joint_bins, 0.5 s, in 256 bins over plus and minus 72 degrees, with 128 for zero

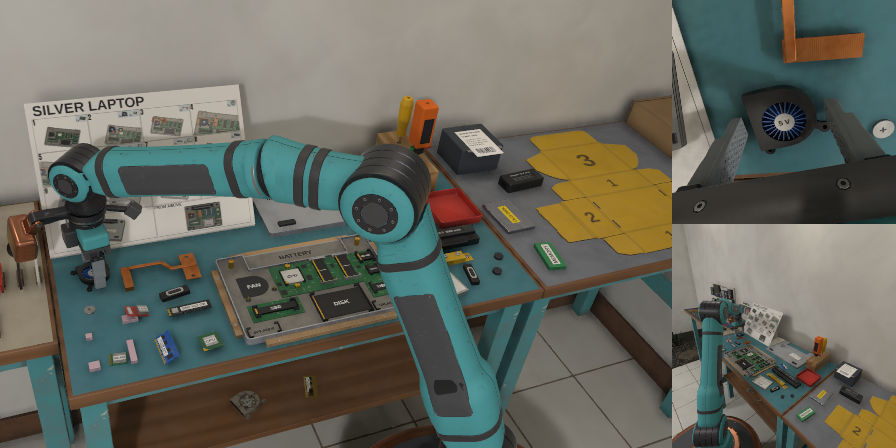R joints -42 21 87 0 71 -49, 654 527 18, 0 0 -100, -100 -2 0, 72. Camera -431 733 994, 65 -45 -62, -50 -86 11

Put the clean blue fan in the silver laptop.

128 128 128 128 128 128 97
